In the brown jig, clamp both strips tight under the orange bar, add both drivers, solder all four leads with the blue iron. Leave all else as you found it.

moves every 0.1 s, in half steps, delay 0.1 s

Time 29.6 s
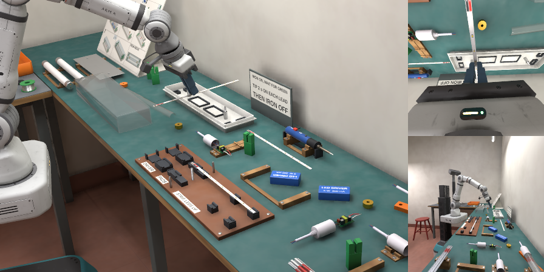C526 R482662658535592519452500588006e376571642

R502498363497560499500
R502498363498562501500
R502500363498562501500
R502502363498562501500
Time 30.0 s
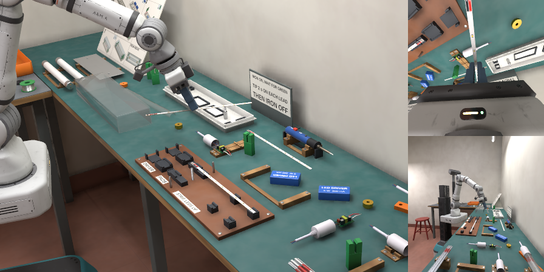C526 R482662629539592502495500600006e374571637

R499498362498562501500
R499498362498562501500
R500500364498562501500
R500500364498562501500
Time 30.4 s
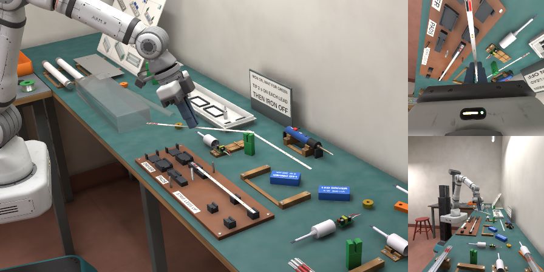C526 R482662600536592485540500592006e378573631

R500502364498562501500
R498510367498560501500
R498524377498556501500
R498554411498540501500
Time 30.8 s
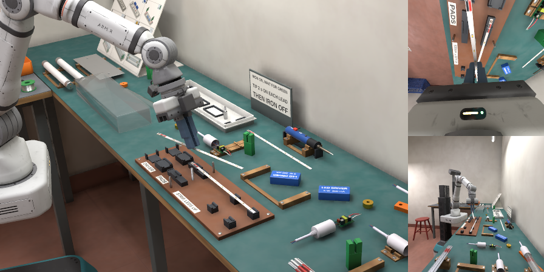C526 R482663571525592471576500565006e386578622

R499578449498522501500
R501572478498510501500
R502550493
R500526500
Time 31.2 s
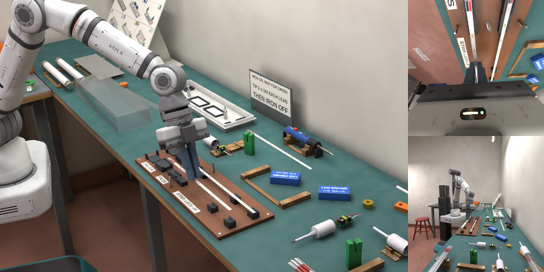C526 R482676558518592466588501548006e394584615

hold
hold
hold
R500504500
R499510498
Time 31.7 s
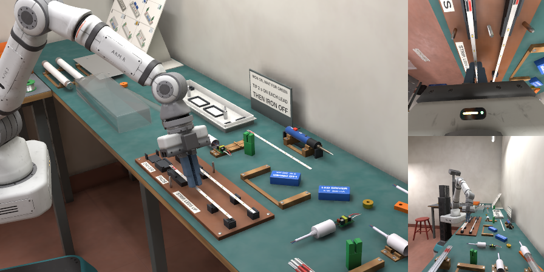C526 R482679558518592466588501548006e395585615

R499514498
R500514500
hold
hold
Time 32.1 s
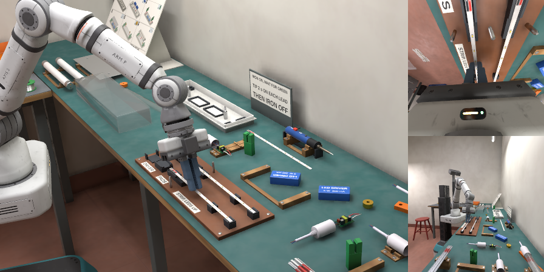C526 R481682558518592465588501548006e396586614

R500500500
hold
R500500500500500500518
hold
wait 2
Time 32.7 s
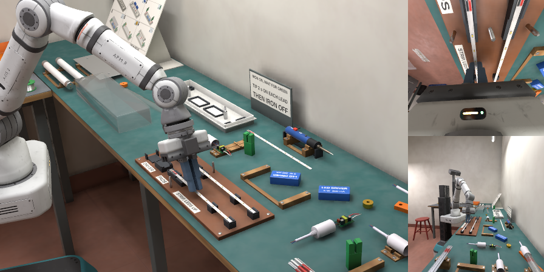C526 R482682558518592465588501548011e396586614

hold
hold
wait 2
R496474508
R490446512498498501500
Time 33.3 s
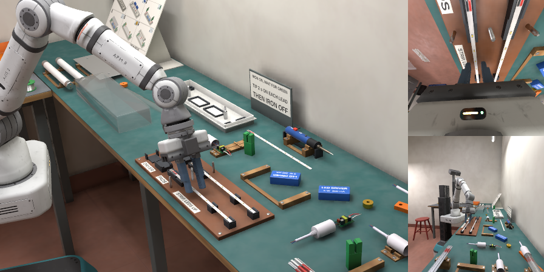C526 R482682558518592465588501548024e396586614

R472418512497492503500
R451412505496484508503
R419430482494470513500
R396458459492458518503
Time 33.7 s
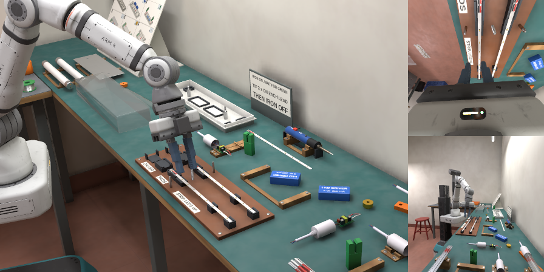C526 R476667560518592465584504553026e387579618

R385476446489452521500
R383482447489450521500
R383482447489450521500
R384482444489450521504
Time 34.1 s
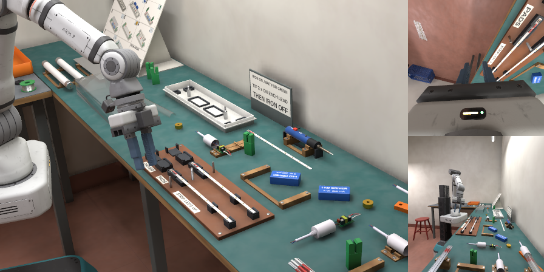C526 R453661550518591463561519577029e371572620

R384482444489450523500
R384482444489450523500
R392484448489454521500
R403486456490460519503
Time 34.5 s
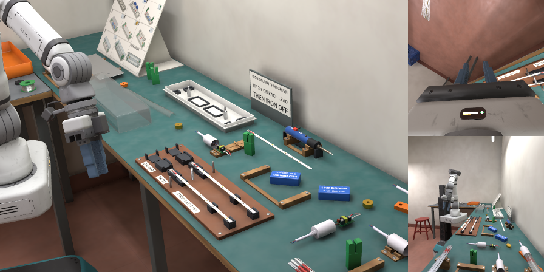C526 R428657537517591462525533591033e359568622

R428490466493470515500
R453492477495480510500
R479496489498488505500
R492498496499496503500
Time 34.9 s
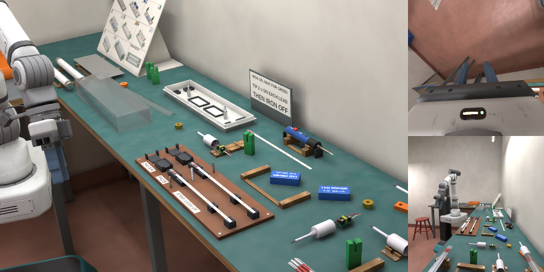C526 R412654530517590461500540592036e353567624

R500500500
hold
hold
B500500503
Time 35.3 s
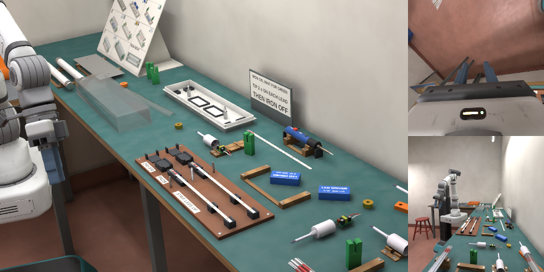C526 R411654529516590461498540592036e353567624

B500500508
B501500516
B501500526
R503500501 B501500535
B501500543
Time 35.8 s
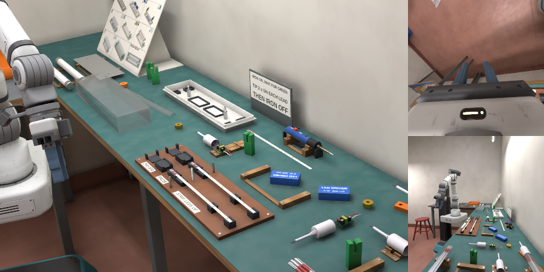C526 R414654531517590461496540591036e353567625

R501500502 B501500551
B502500559
R500500500 B502500567
R503500501 B502500574
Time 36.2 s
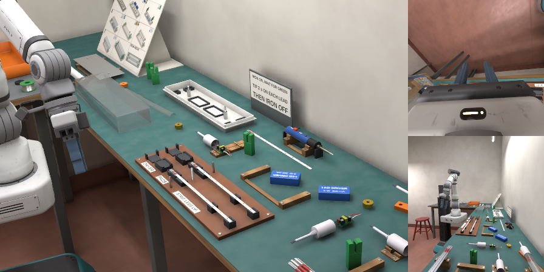C526 R423654540521590463487540591036e355567627

B502500581
B503500588
R501500504 B502499594
B502499601
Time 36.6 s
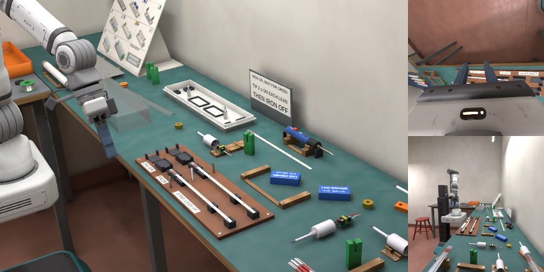C526 R439654557526590466473540588036e357567632

B504500606
R501498504 B503498611
R501500497500498500500 B503499615
B504500619
